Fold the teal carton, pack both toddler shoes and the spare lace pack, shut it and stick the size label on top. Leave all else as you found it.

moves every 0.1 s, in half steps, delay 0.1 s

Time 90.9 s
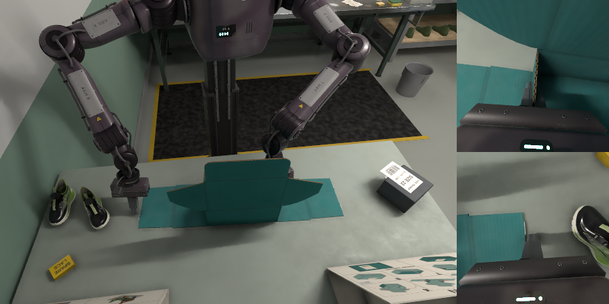C549 R415709363498594466400496495000e379594431 L533700365506586450401500489002e586605439

R519500502
R514494501
R510486500
R512476501500498497500
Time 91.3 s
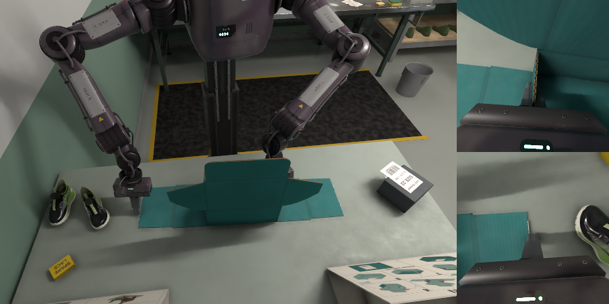C549 R417709363498594466400495494000e380594431 L533700365506587450401500488002e586605439

R513468503499498494500
R516462502500498490500
R520456503501500486500
R524452501500500480500
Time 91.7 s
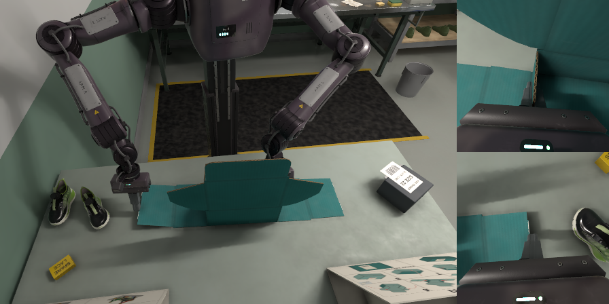C549 R418702364502594466400500494000e378592433 L533700365506586450401500488002e586605439

R530454503501498476500
R536456502501498468500
R543460503501500466500
R548462504501500466500
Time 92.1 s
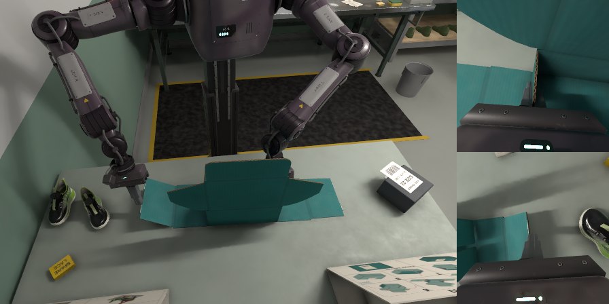C549 R423693364520592467402519494000e375588439 L533700365506586450401500488002e586605439

R553474503501498466500
R550488503501498468500
R551502506502500471500
R551518506504500475500
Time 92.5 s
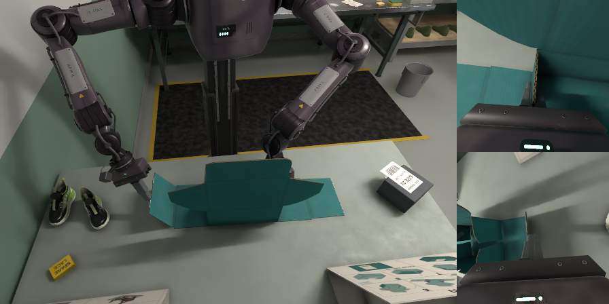C549 R432687364541585468409542494000e373586442 L534700365506586450401500488002e586605439

R547540508504498485500
R536548500501500496512
R522538501
R514528505500500500534
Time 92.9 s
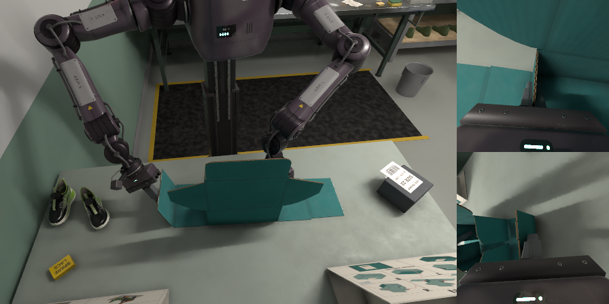C549 R440695365549582469413550494000e375590437 L533700365506586450401500488002e586605439

R514500505
R515470504500500500540
R519456502500500500540
R523456503500500500540
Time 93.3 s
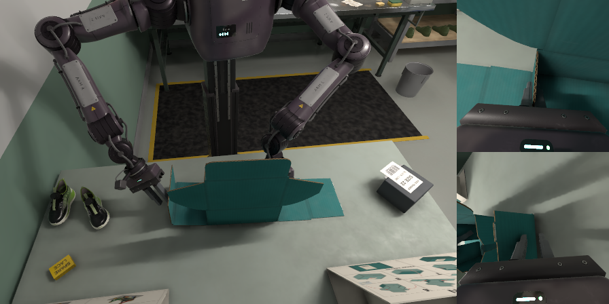C549 R443693365549582469413550495031e376590437 L533700365506586450401500488002e586605439

R529460502500500500539
R532464501500500500540
R536470502500500500532
R540478503
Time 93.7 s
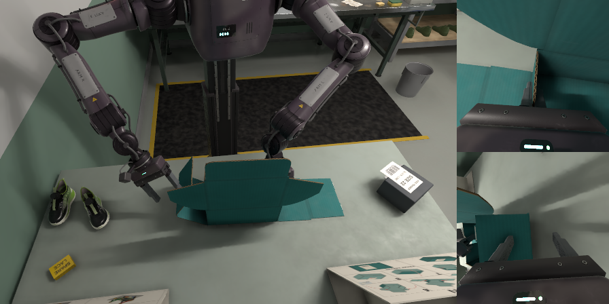C549 R449685366549582469413550495089e375589438 L533700365506586450401500488002e586605439

R545488504
R548494504
R556496505499500502500e517508468
R564496506499500504500e525514461
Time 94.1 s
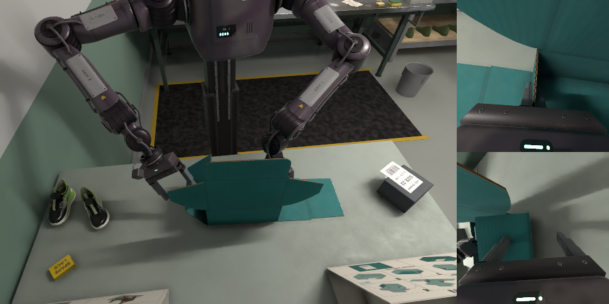C549 R459683366549582469413550495099e377590435 L533700365506586450401500488002e586605439

R564498506500498510500e528516456
R555506507502498514482
R545512504501498521500
R536516505501500526462
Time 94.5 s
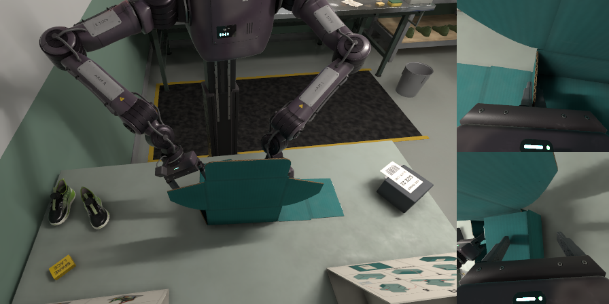C549 R472683367542585470410543494100e382593426 L533700365506586450401500488002e586605439

R532518504501500528500
R528520503501498531462
R526522502502498534500
R523524503502498534478
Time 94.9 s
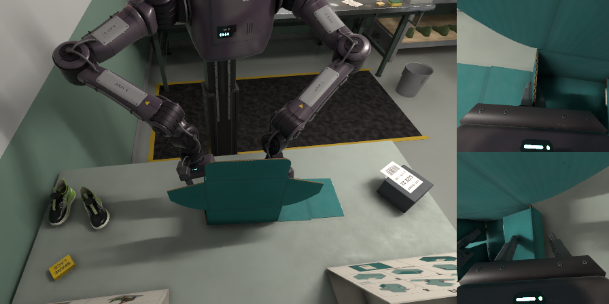C549 R478687367523593470403522494059e394597414 L533700365506586450401500488002e586605439

R517528501501500531500
R508532499501500526490
R500528497501500516484
R499528502499500504490
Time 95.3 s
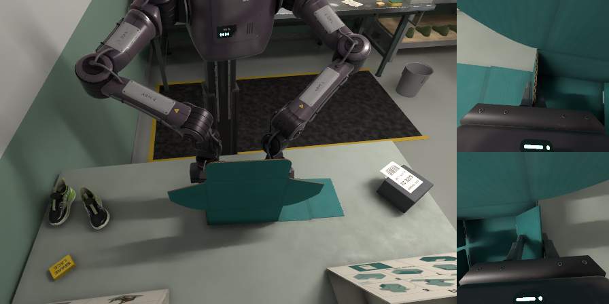C549 R480693367502596471400500494032e410600404 L534700365506586450401501488002e586605438

R496528502501500498490
R490526503503498500490
R488524503502498501490
R483520502500500500487e492498504
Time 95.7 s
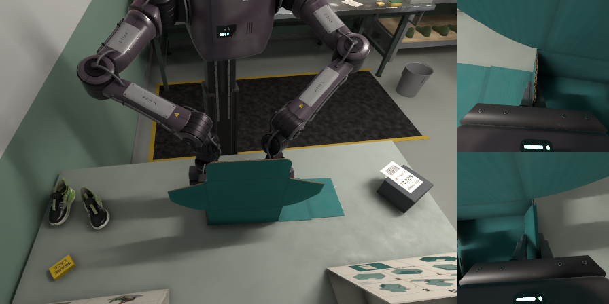C549 R478696367501596471400499494019e411602404 L533700365507586450401500488002e586605439

R488518503
R493520502
R493528502
R490536503503498500497
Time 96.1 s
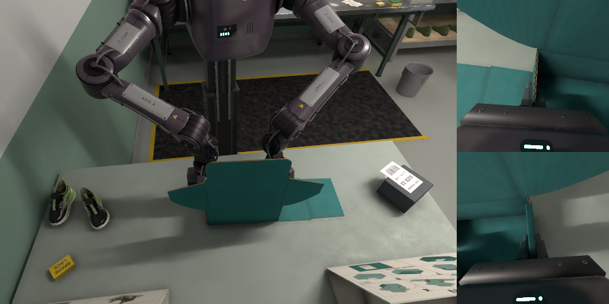C549 R477699366501595470400500494010e410601405 L533700365506586450401500488002e586605439

R490538503
R488546503
hold
R488540503
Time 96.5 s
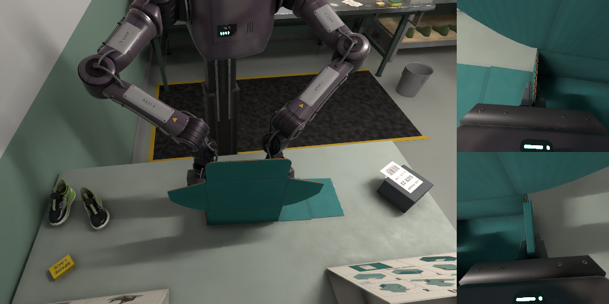C549 R477701367502596471400500494010e410603405 L533700365506586450401500488002e585605438

hold
hold
hold
L498502499500500500500
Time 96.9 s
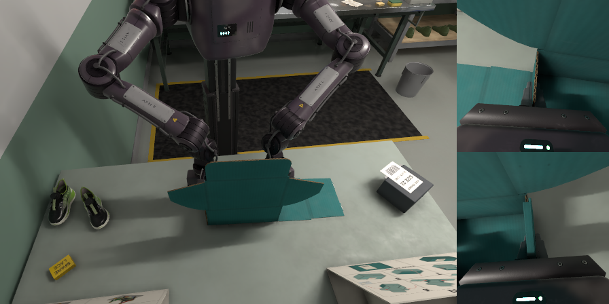C549 R477701367502596472400500494009e410603405 L533700365506586450401500488002e585605438

hold
hold
hold
L498502499500500500500
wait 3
R490528500 L497504500500500500520
R492520501 L498504503497500500522
R493512500
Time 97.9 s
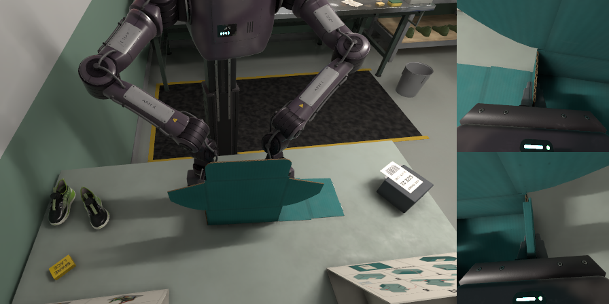C549 R477701367502596472400500494009e410603405 L533700365506586450401500488002e585605438

R494506501 L498496506500502500500
R496506499 L497468523502504501500
L500438540504504501492
L505420546506504499500e534460508
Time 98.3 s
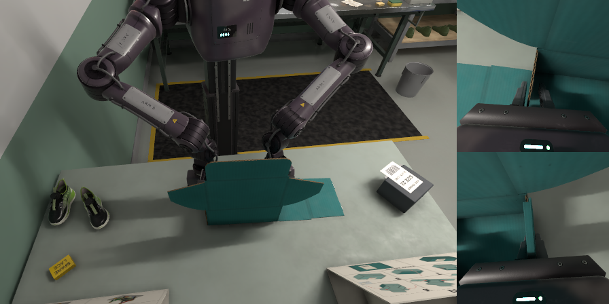C549 R477701367502596473400500493009e410603405 L533698367505587451401500490024e588604439

L509418544507504500483e533458510
L526432532509504502500e535464517
L548452519510502500478e539468522
L572472505510500500500e539476528
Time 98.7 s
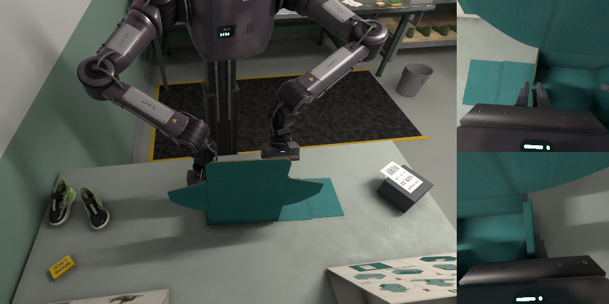C549 R477701367502596473400500493009e410603405 L536681376503589455400500493008e596595443

L589486492510500500500e539484532
L597500491507500500500e539490538
L596506493504500501500e536492538
L596514496504500501500e532498537
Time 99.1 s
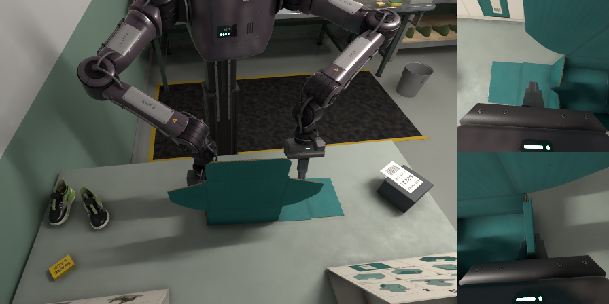C549 R477701367502596473400500493009e410603405 L555678375503592461400500493000e606591450

L595520497504500501500e527500533
L596524500503500500500e521502529
L591526499503500500500e518506526
L580538501501500498500e507510513
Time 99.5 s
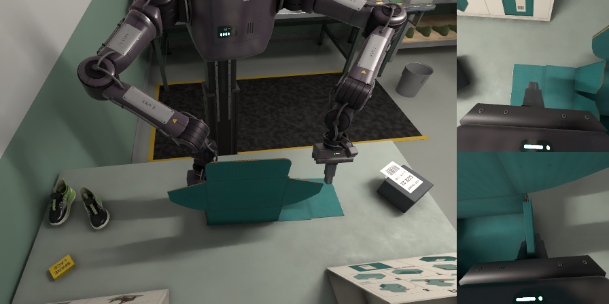C549 R477701367502596473400500493009e410603405 L577682375502593464400500493000e613591459

L566556503502500497500
L548570504501500496500
L535574504499500494500
L522558504
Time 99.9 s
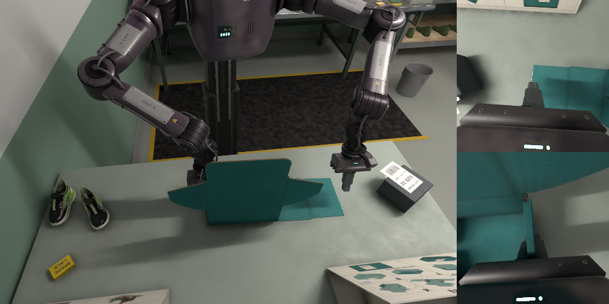C549 R477701367502596473400500493009e410603405 L592694375504594466400502494000e613594461

L512536501
L503516502
hold
hold
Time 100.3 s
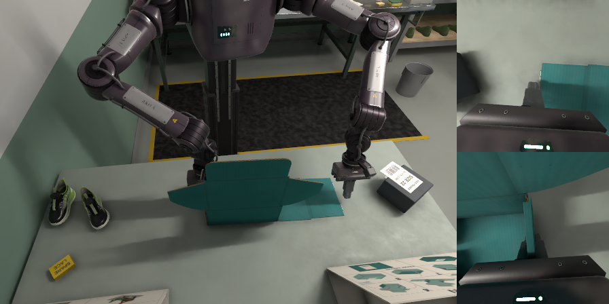C549 R477701367502596473400500493009e410603405 L596703375505594466400503494000e612599461

hold
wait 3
L496498502
hold
hold
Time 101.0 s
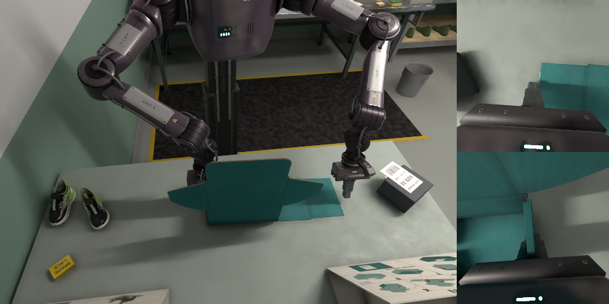C549 R477701367502596473400500493009e410603405 L595703375505594466400503493000e612599461

hold
L499506502
L499514502
L498524503501500498500
L499528504
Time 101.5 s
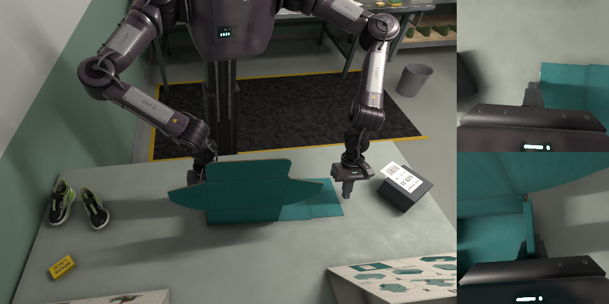C549 R477701367502596473400500493009e410603405 L595705375505594466400503493000e612600460

L499522502
L499514502
L489506502
L483506502e490500487
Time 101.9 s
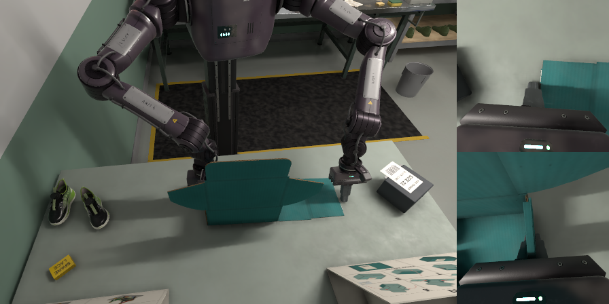C549 R477701367502596473400500493009e410603405 L595709375506594466400504493000e610602459

L477506500500502500500
L474504501
L476500502
L483496502
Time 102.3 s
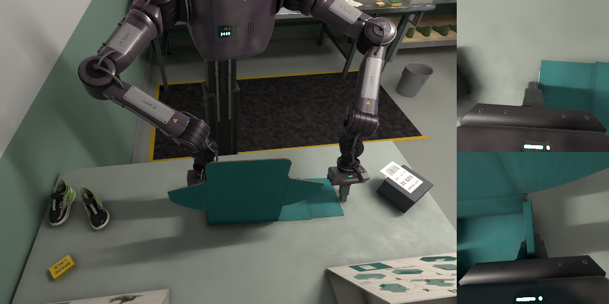C549 R477701367501596473400500493009e410603405 L594709375507594466400505493000e609602458

L487486500
L487476500
L486468499500502507500
R497506500 L483464499500502510500
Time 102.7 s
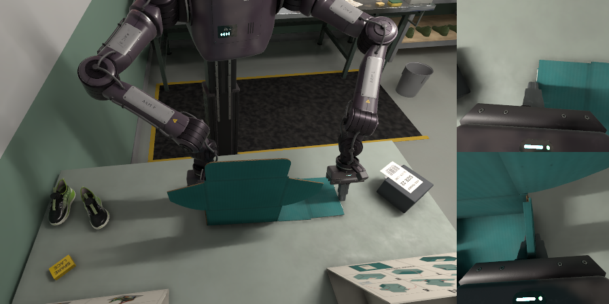C549 R477701367501596473400499493009e410603405 L593707375507594466400505493000e610601459

R497506500 L478458499499500514500
L473454499500500520500
L467452500498502526500
L462454501499502532500
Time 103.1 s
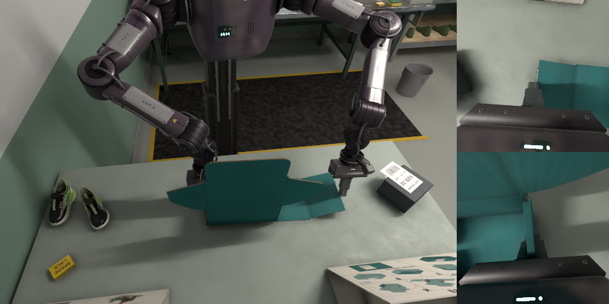C549 R476701367501596473400499493009e410603405 L591699375498594466400495493000e613598462

L456460499499502534500
L451466498497500533500
L446476499497500533500e502506504
L448488498497502533500e499508502
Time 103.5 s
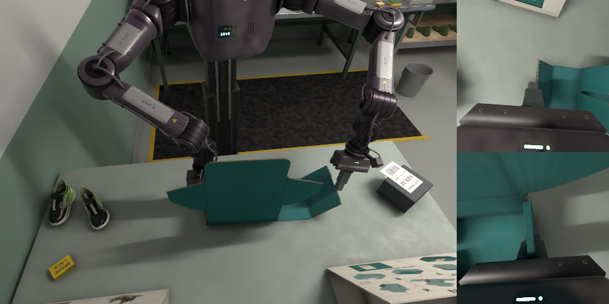C549 R476701367501596473400499493009e410603405 L583690375476590464404472494000e616596467

L447502500499502532500
L447520500501500526500
L452542501502502514500
L466542495499500504512
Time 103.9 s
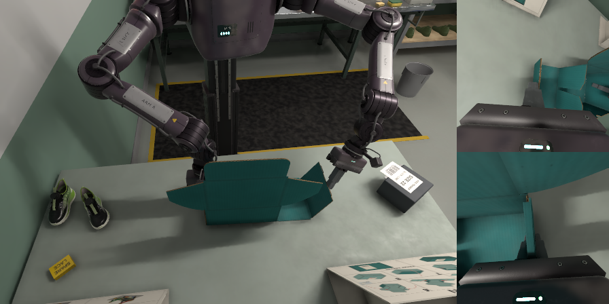C549 R476701367501596473400499493009e410603405 L574689375457582463412452494000e616599468

L480538500
L485528503500500500534
L486500502
L483472502500500500540
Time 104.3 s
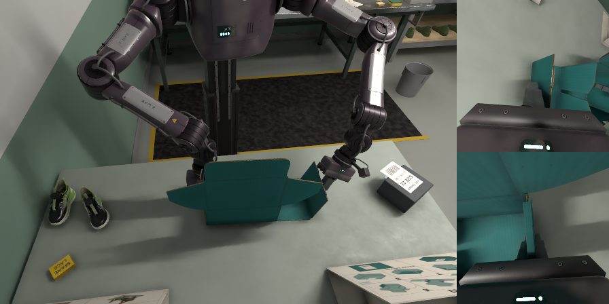C549 R476701367501596473400499493009e410603405 L569698374456582463413450494000e613604465

L480456500500500500540
L476456499500500500540
L473460499500500500540
L468464499500500500540e500484490
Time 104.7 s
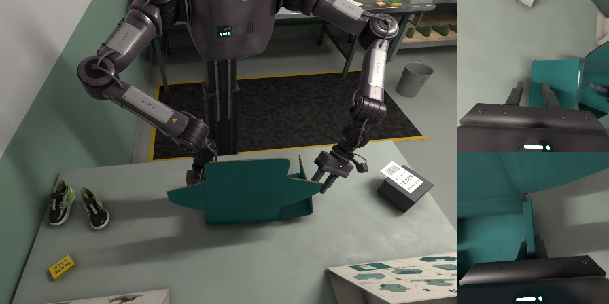C549 R476701367501596473400499493009e410603405 L565690374456582463413451494047e614602466

L463472499500500500538
L458478498
L457488497
L454494498
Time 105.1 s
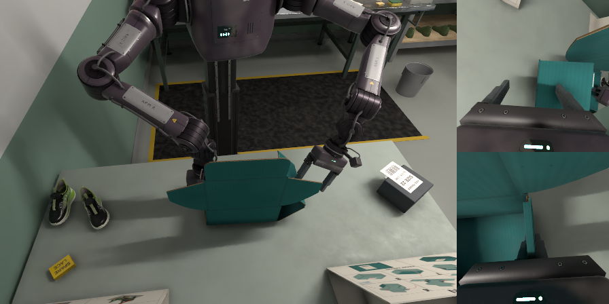C549 R476701367501596473400499493009e410603405 L557684373456582463413450494100e614599464

L444496498500500497500
L435498496501500496500
L437500497502502491500
L444504498503502487482e469496459
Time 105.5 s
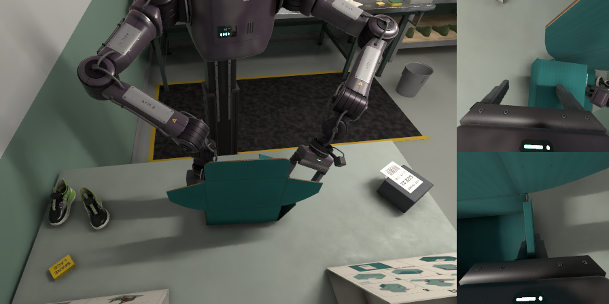C549 R476701367501596473400499493009e410603405 L545683372457582463413451494100e611601460

L456512499503500480500
L464516500504500475462
L470518500505502471500
L472520501504502468460
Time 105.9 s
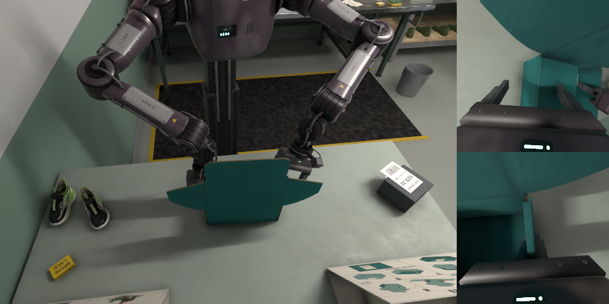C549 R476701367501596473400499493009e410603405 L535685372468588465407464494100e603600450

L474524501505500466463
L477526500507500468465
L484526498505500471500
L494530498503500472478
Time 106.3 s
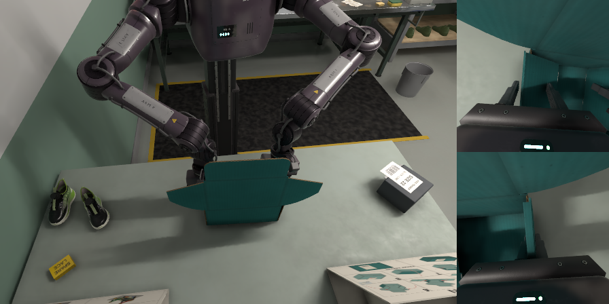C549 R476701367501596473400499493009e410603405 L529690371490595469401488494051e589600439

L498530499e457504480
L496530502501502498490
L503530502502500501490
L505530504500500503490
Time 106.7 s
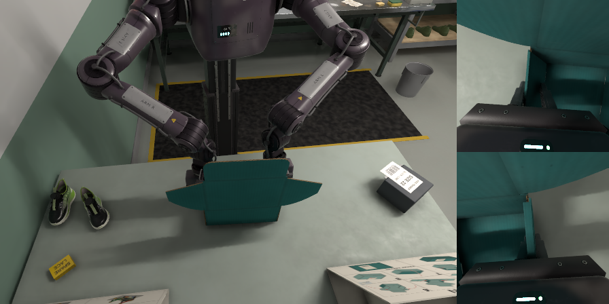C549 R476701367501596473400499493009e410603405 L530694371503596471400501494027e582600435

R504506501496500499500 L512526504500500500490
L515522504500500500490
L512518504500498500491
L508518503
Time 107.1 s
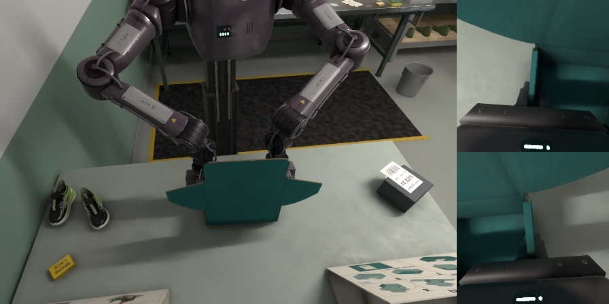C549 R476701367501596473400499494009e410603405 L532697371502596471400500494013e583601436

L506528505
L508538503
L509540504
L512544504
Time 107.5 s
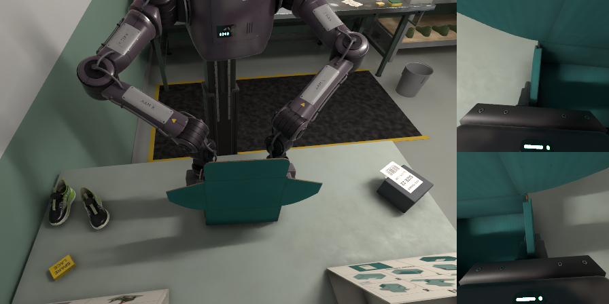C549 R476701367501596473400499494009e410603405 L533700371502595470400500494010e583603436

L512544504
hold
hold
hold
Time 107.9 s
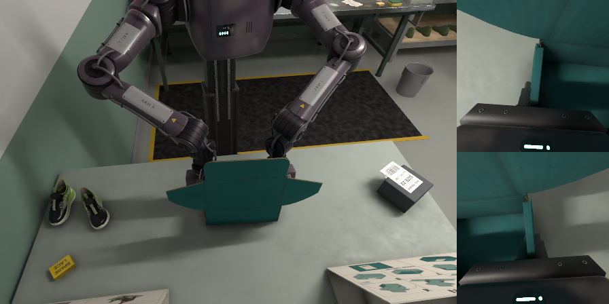C549 R476701367501596473400500494009e410603405 L533701371502596472400500493010e582604436

hold
hold
R502504501496500499517 L509530502496502499516
R503502502 L507522500
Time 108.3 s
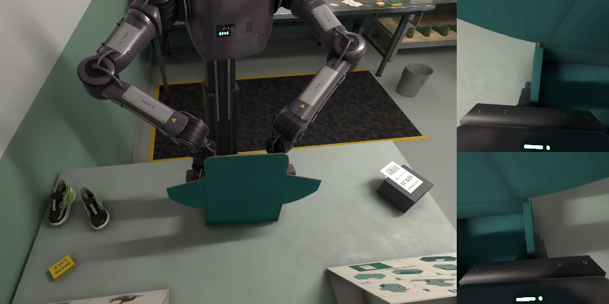C549 R476701367501596473400500494009e410603405 L533701371502596472400500493010e582604436

R504498505 L504510501
R504496508 L503498500496500499517
R504494508 L503494500
hold
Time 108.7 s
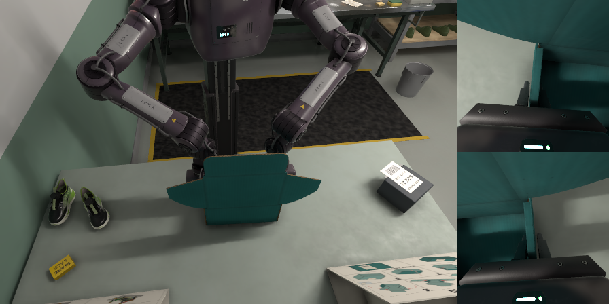C549 R476700367501596472400500494025e409603405 L533701371503596473400501494021e582604436

hold
R500492503498500499503 L502494504
R500466503 L502472504e507480498
R500434503497502500512 L500444503497500500503
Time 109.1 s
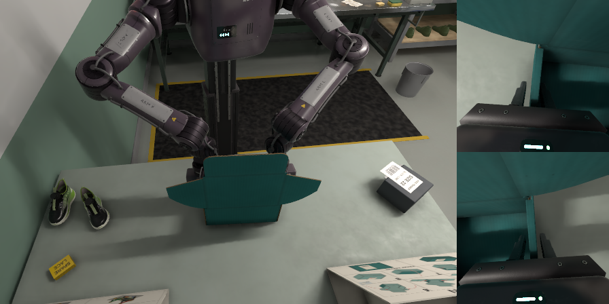C549 R476700368502596472400500494029e409602406 L533700371503596472400501494027e583603436

R495416504 L502422504497502500500
R485414503499504502514 L508412506499504502506
R459430504495512504500e471464508 L520420513499510502500
R431452505489520504510 L534438521497518500503
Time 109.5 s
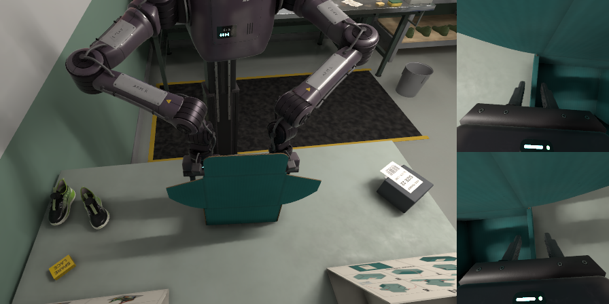C549 R474683368501595470400500495055e405596406 L534684371502595470400500495033e588595437

R412468506486526505500 L548452529497526500500
R401478508486528505503 L557458534496532502503e567470551
R397484499486528505500 L562462535494534501500e568472559
R400492489486526505500 L560464536493534502500e565478567
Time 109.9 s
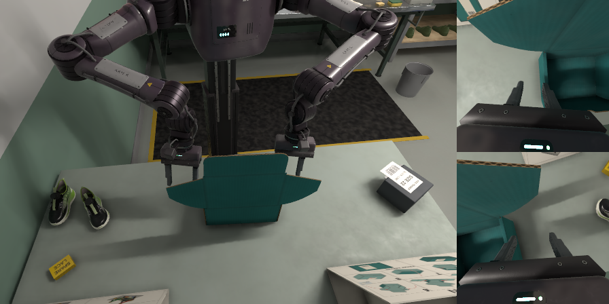C549 R456675368492592462401497514068e393591414 L544672377495595468401500514039e602588446

R407502474489522504500 L559468535494534501500
R412508460489518504500 L556468532494530501500
R412514450490516503500 L540476523496522502500
R412518448493514502500 L526486515499514502500
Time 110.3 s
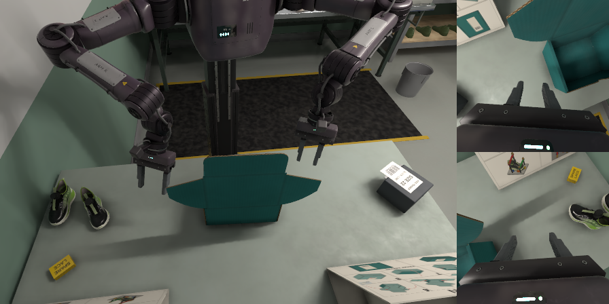C549 R434675362482588456405496531068e383589424 L556665384486593466408501539039e615584462

R414520444493512502500 L510492507500506500500
R414520444493512502500
R413518446492514501500 L500500503
R414518447490514503500e504502495
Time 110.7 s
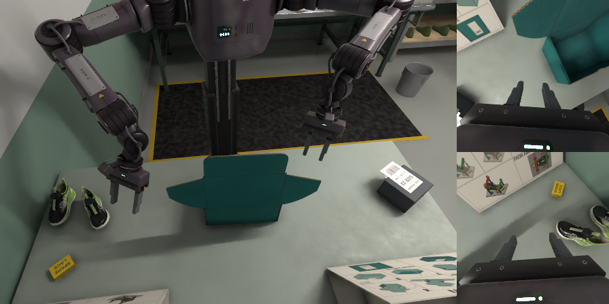C549 R415679349476585454409496541068e380589429 L559663386483593466410500545039e617583466

R417516447492514504500e508504486
R418514445493514502500e511508483
R417518447493512502500e517512478 L502500501
R417518447490512503500e519512475
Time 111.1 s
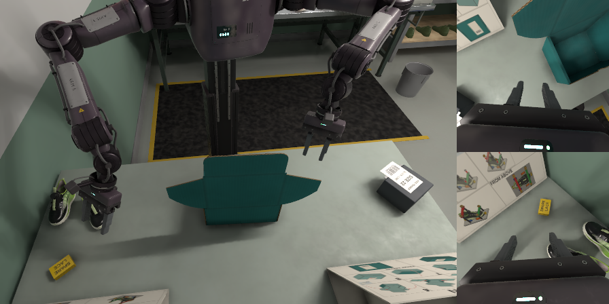C549 R395684337469582452414497551068e381590428 L560663386484593466410500544039e617583466

R419516448490514503500
R428514453493512502500
R448510466494508501500
R469504481496506502500
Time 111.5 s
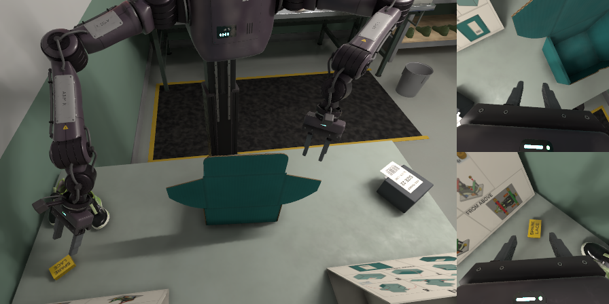C549 R377688324463579451420499560068e385593422 L559663386484593466410500544039e617583466

R488500493
hold
hold
hold
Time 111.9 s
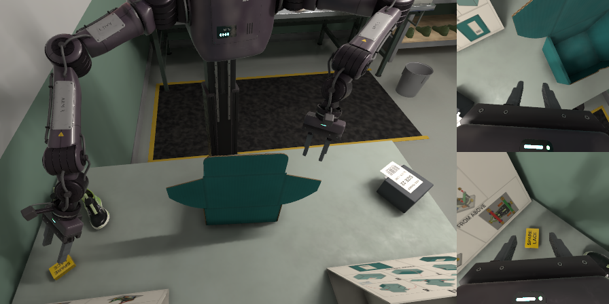C549 R372689321461578451421499562068e387595420 L560663386484593466410500544039e617583466

R500498503
hold
L505500504
hold
L505500504
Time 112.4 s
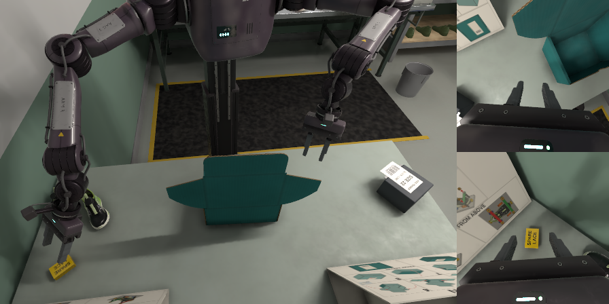C549 R372689321461578451421499562068e387595420 L560663386484593466410500544039e617583466

hold
hold
L500498503
R500508500501500498500
